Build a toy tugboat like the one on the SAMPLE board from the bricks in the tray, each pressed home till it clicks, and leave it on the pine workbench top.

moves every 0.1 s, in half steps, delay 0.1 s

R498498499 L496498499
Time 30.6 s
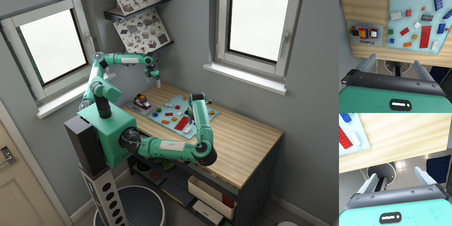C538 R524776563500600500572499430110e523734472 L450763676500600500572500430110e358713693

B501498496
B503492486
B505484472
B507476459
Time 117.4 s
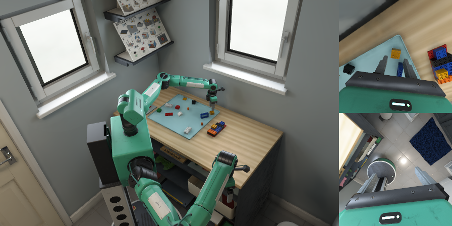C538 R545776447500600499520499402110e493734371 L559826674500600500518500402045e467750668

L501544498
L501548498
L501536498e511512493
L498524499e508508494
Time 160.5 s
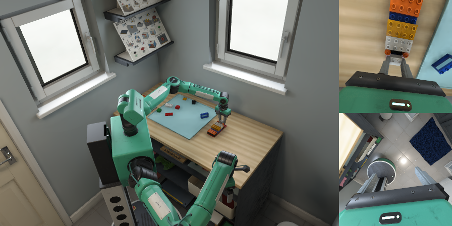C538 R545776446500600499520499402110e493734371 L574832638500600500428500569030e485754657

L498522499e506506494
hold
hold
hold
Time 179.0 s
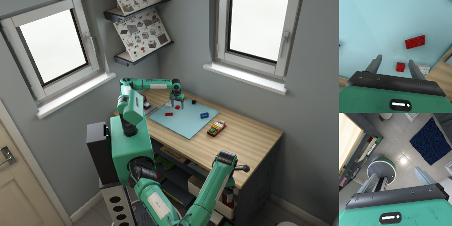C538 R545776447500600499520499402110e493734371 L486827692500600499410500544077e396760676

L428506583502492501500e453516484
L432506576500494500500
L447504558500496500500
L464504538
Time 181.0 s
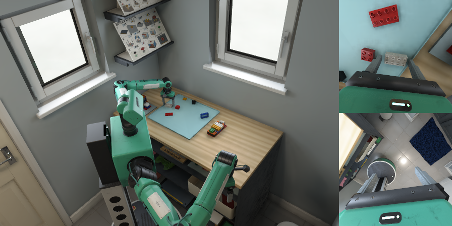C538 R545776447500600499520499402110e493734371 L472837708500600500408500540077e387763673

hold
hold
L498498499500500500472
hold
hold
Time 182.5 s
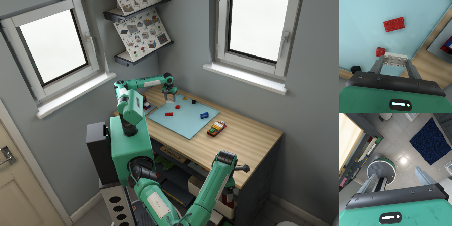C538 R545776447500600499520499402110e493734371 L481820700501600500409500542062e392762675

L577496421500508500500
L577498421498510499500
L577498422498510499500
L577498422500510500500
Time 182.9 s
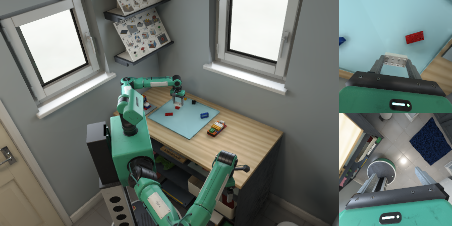C538 R545776447500600499520499402110e493734371 L497820684500600500412500547062e406758678

L579498421501512498500
L577498421501512498500e588476502
L577496421500512500500
L577494421500512500500
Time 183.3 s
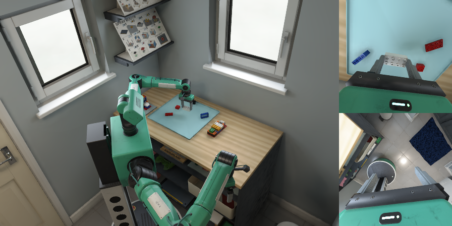C538 R545776447500600499520499402110e493734371 L516820666500600500417500555062e424753679

L577498422498512499500
L577498422499512497500
L577498422501512498500e597482480
L577498422500510500500e602480473
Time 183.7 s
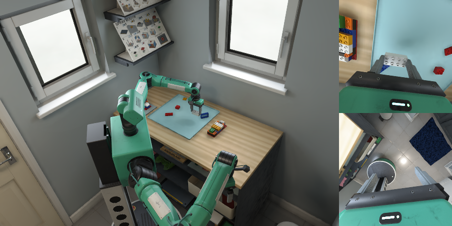C538 R545776447500600499520499402110e493734371 L530820652500600500421500561062e444750677

L579496423500510500500
L577498422500510500500
L577498422501508498500
L574500426499506497500
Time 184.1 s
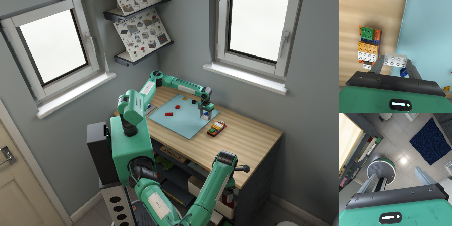C538 R545776447500600499520499402110e493734371 L549820634500600500426500567062e464748670

L567504432499506497500e583496454
L548510451
L527514471
L508512490500502500500
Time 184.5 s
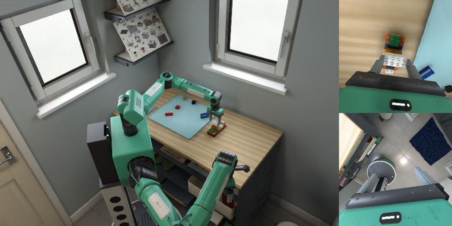C538 R545776446500600499520499402110e493734371 L559822623500600500428500569062e476748663

L501504498
hold
hold
hold
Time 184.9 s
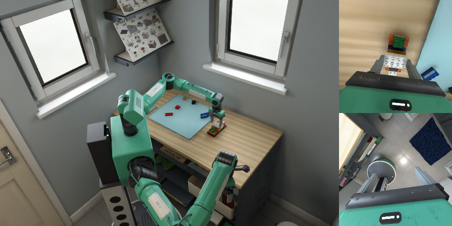C538 R545776446500600499520499402110e493734371 L560823622500600500429500570062e477748662

hold
L497498503
hold
hold
hold
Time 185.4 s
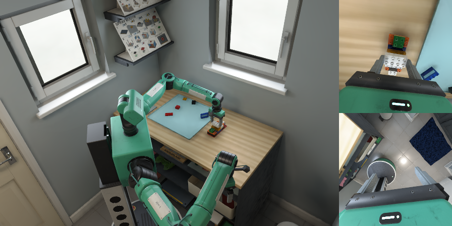C538 R545776447500600499520499402110e493734371 L560823623500600500429500570062e477748662

L497504501
L497510501
L497510503
L497506501501498498500
L498504499
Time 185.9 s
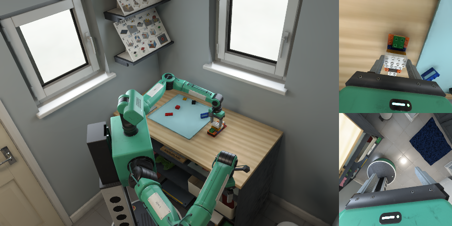C538 R545776447500600499520499402110e493734371 L560825623500600500429500570062e477749662

L496506499500500500500
L497510501
L497514501
L497520501
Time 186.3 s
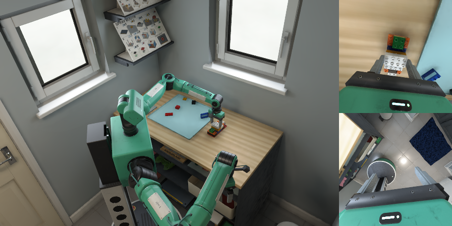C538 R545776446500600499520499402110e493734371 L560826623501600500428501570062e477750662

L497528501
L497528501
hold
hold
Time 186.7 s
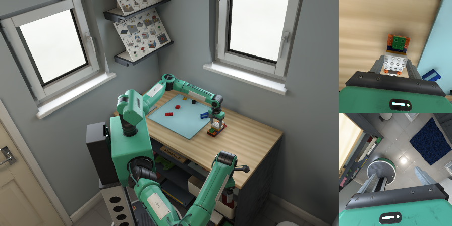C538 R545776446500600500520500402110e493734371 L560826623501600500428501570062e477750662

L497510501
L497498501502500501510
L497496501
hold
hold
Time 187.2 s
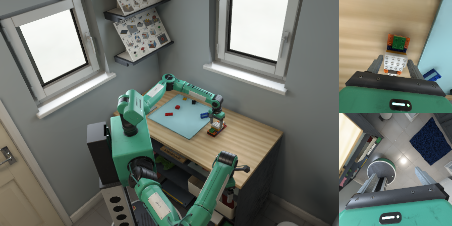C538 R545776447500600499520499402110e493734371 L560826623500600500428500570072e477750662

L496492501
L497476501500496500500
L496460507498492499505e496478501
L487458527498480499500
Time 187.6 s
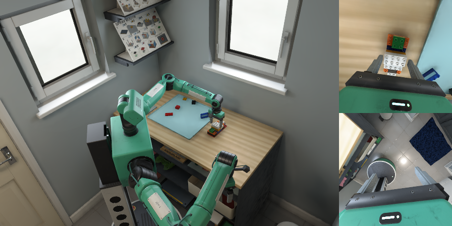C538 R545776447500600499520499402110e493734371 L560822624500600500426500568077e476748663

L476468551500470500500
L471482568500464500500
L469492574500462500500
L469498574500460500500
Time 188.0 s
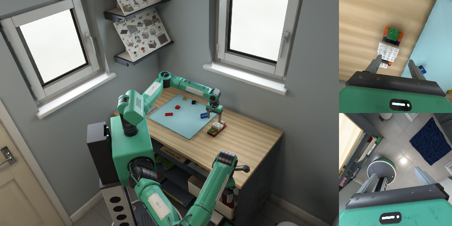C538 R545776447500600499520499402110e493734371 L555818634501600500414501552077e467747668

L469500572500460500500e459500520
L468504571500460500500
L468506571502460501500
L468510571501460503500
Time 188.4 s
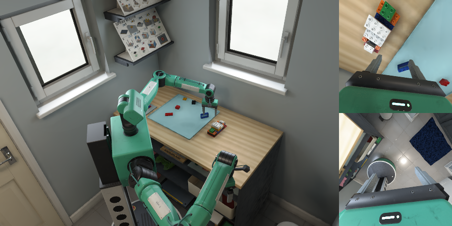C538 R545776447500600499520499402110e493734371 L549819649501600500403501525077e458748672

L471514566499460502500
L475520555500460500500
L482526542500462500500
L488524523500464500500e497504501
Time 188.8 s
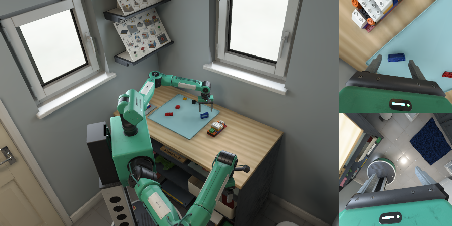C538 R545776447500600499520499402110e493734371 L544823663500600500400500493077e452750674

L495520509500466500500e503500499
L497510501501478498500
L498502499
hold
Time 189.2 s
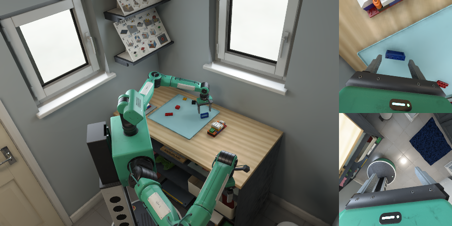C538 R545776447500600499520499402110e493734371 L543826664500600500403500476077e452751675

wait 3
L499498497
hold
L501498498
hold
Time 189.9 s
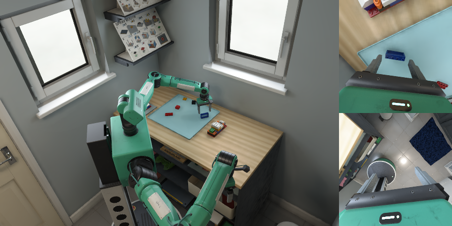C538 R545776447500600499520499402110e493734371 L543826664500600500403500477077e452750674

L498498499
hold
L498510499
L498530499501500503500
L498540499
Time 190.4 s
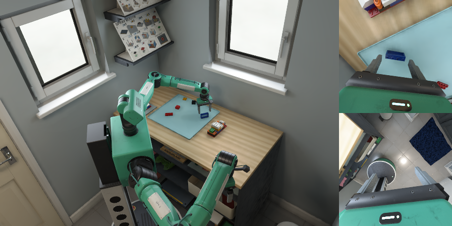C538 R545776447500600499520499402110e493734371 L543829664500600500403500477077e453751674

L498532499
L500516500
hold
hold
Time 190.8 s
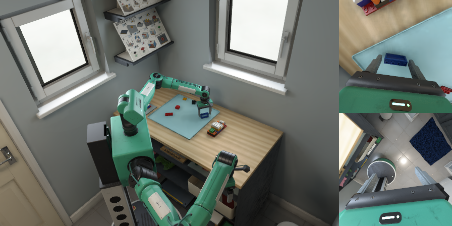C538 R545776447500600499520499402110e493734371 L544834664499600500403499477077e454753674

L498498499501500498472
hold
hold
hold
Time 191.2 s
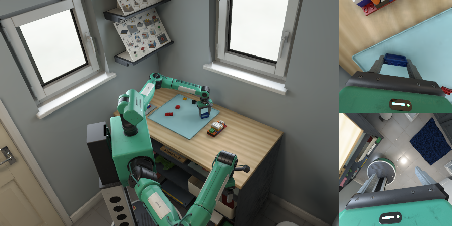C538 R545776447500600499520499402110e493734371 L544834664500600500403500477063e454753674

hold
hold
L498476499500504500500
L498454499500510500500
L502432494500520500500e501474498
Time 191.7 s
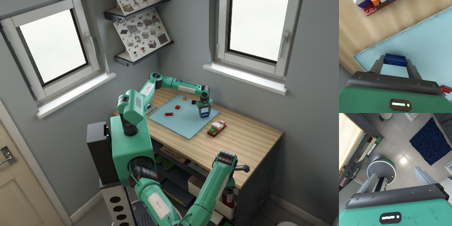C538 R545776447500600499520499402110e493734371 L544828664500600500402500481063e453752674

L505426485500530500500
L518428470500536500500
L527440456499538502500
L538460443500540500500
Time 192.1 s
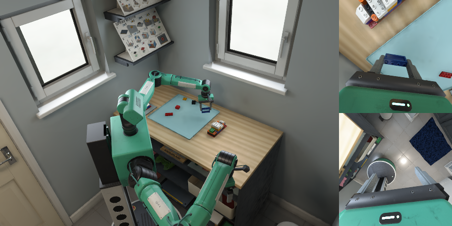C538 R545776447500600499520499402110e493734371 L548814657499600500400499507063e456747673

L543480434500540500500
L544494431500540500500e560492472
L546498431500540500500e563494469
L547498429498540499500e562494466
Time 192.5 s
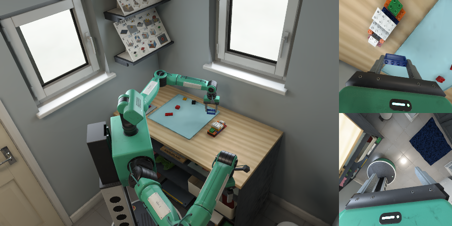C538 R545776447500600499520499402110e493734371 L558813643499600501407499536063e467745668

L544500431498540499500
L539504439501538498500
L532508449501538498500
L522512467500538500500
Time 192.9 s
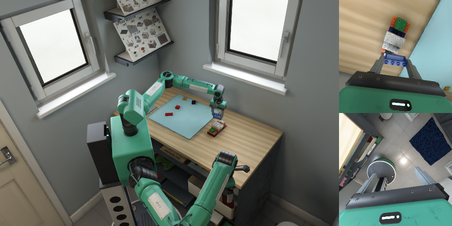C538 R545776446500600499520499402110e493734371 L565814632500600501418499557063e477745662

L510514482500534500500
L502508494498520499500
L498502499
hold
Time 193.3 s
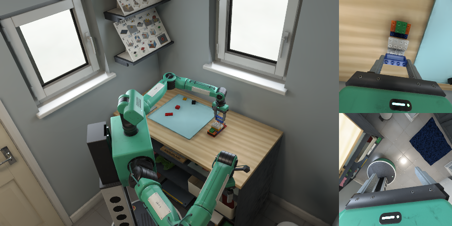C538 R545776447500600499520499402110e493734371 L567816630500600500428500570063e479747660

hold
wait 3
L497500501
hold
L497498501
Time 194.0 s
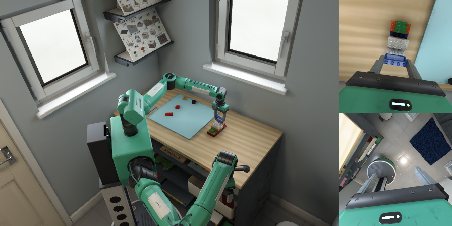C538 R545776447500600499520499402110e493734371 L567816630500600500428500570063e479747660

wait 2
L496506501501502498500
L496512501
L496516501
L497514501e508500494
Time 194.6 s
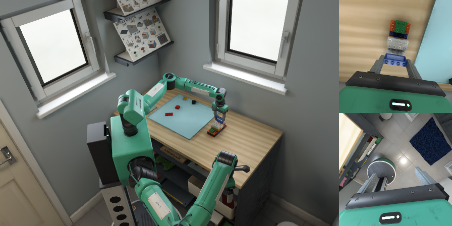C538 R545776447500600499520499402110e493734371 L567818630500600500429500570063e479748661

L497514501
L498512499
L498510499
L498506499
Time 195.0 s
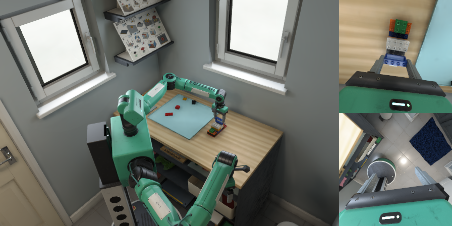C538 R545776446500600499520499402110e493734371 L567821630500600500429500570063e479748661

L498504499
L498504499
L498508499
L497512501
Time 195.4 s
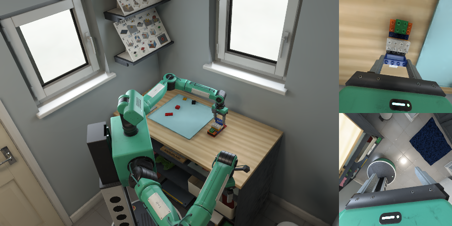C538 R545776446500600499520499402110e493734371 L567823630500600500429500570063e480749660

L497516501
L497522501
hold
hold
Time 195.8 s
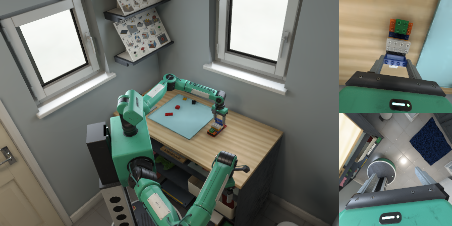C538 R545776446500600500520500402110e493734371 L567823630501600501429500570063e480749660

L497506501
L497498501500500500510
L497496501
hold
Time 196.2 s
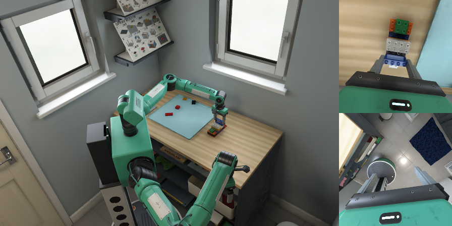C538 R545776447500600499520499402110e493734371 L567823630500600501429500570073e480749660

hold
L496492499
L498474499
L492454506500500500473
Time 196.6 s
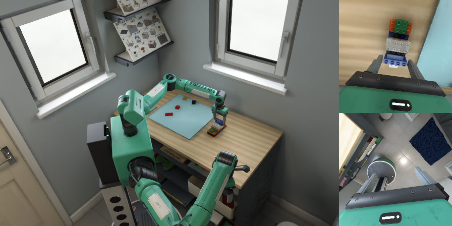C538 R545776446500600499520499402110e493734371 L567822630500600501429500570073e479749661

L468450527
L440460554500498500500e441486537
L421478573498496499500e419492547
L418492576498494499500e416496543
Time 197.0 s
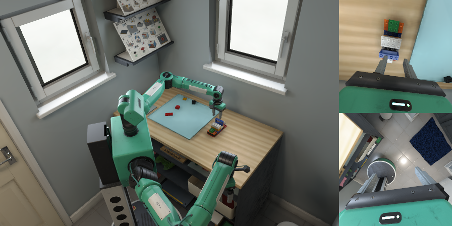C538 R545776446500600500520500402110e493734371 L559814637501600501428500569046e467745668

L416504575499494502500
L418506574499492502500
L418514574499490502500
L419518572500490500500
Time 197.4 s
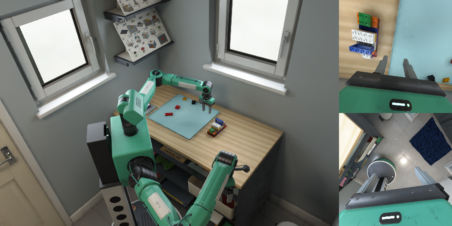C538 R545776447500600499520499402110e493734371 L542815653500600500424500566046e449748675

L419520572502490501500
L419522572502490501500
L419522572500490500500
L419522572500490500500
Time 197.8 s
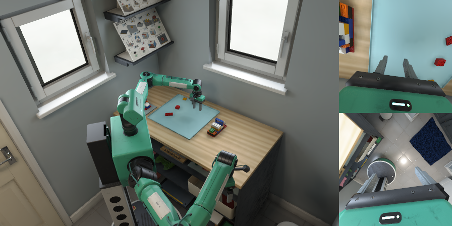C538 R545776447500600499520499402110e493734371 L523820670500600500419500559046e430753679

L421522573500488500500
L421522571499490502500
L420522570499490502500
L420522570500492500500
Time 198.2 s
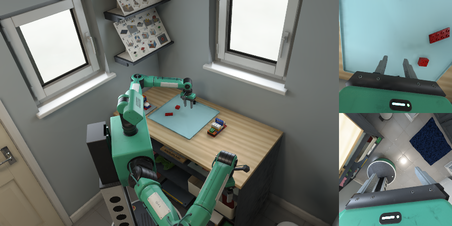C538 R545776447500600499520499402110e493734371 L507825685500600500415500553046e414757679

L422522569500494500500
L428518562500494500500
L445514549
L464508532
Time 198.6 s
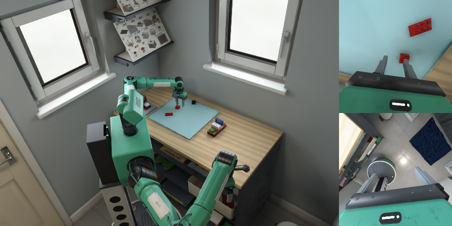C538 R545776447500600499520499402110e493734371 L494829697500600499413500549046e403759678

L483502513502498501500
hold
L499498497
hold
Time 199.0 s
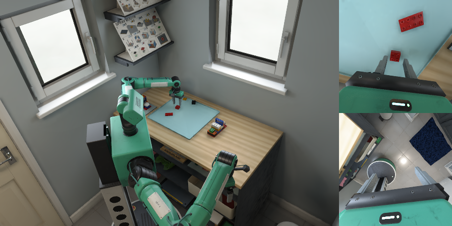C538 R545776447500600499520499402110e493734371 L491830700500600500413500549046e401759677

L498498499
hold
hold
L499496497
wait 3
L500520500
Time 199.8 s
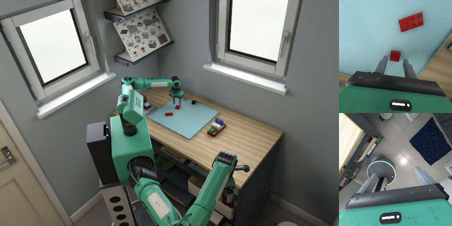C538 R545776447500600499520499402110e493734371 L491830700500600500413500549046e401759677

L502540501
L501538498
L499524497
L499510497
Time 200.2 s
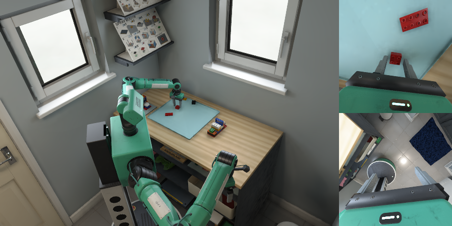C538 R545776447500600499520499402110e493734371 L491836700500600500413500549046e403759678

hold
hold
L498496499498500499472
hold
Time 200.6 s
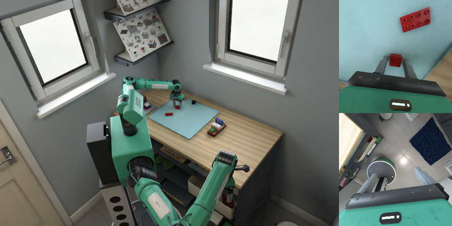C538 R545776447500600499520499402110e493734371 L491837700500600500413500549037e403759678

hold
L499498497
hold
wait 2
L501474498
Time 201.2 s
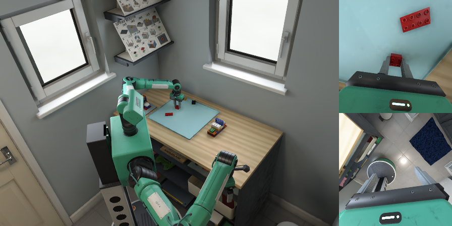C538 R545776447500600499520499402110e493734371 L491837700500600499413500549030e403759678

L504450495
L516426478500502500500
L533416458502504501500
L553430438502506501500
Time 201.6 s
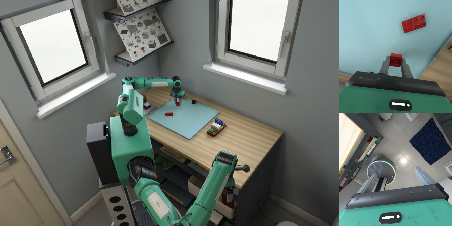C538 R545776447500600499520499402110e493734371 L495824696500600500413500550030e403758678

L566456423500506500500
Re502502501 L572476417500506500500e567482508
L575484415500508500500e574476506
L575482414500510500500
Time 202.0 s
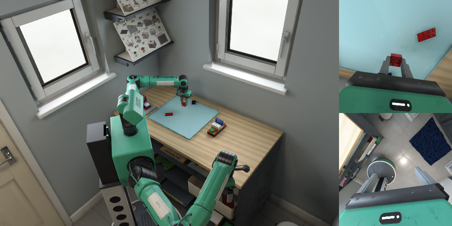C538 R545776447500600499520499402110e494734371 L511817678500600500416500555030e416755679

L572486412498510499500
L574484413498510499500
L574484413500510500500e590474490
L575484414501510498500
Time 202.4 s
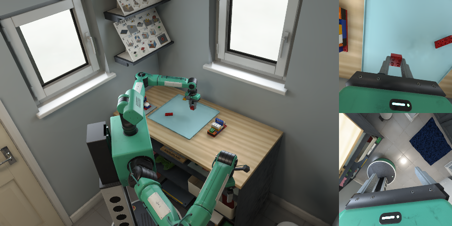C538 R545776447500600499520499402110e493734371 L527815660499600500420499561030e434751679

L575484415501510498500
L573486415498510499500
L574490413500510500500
L574494413500508500500e596484465
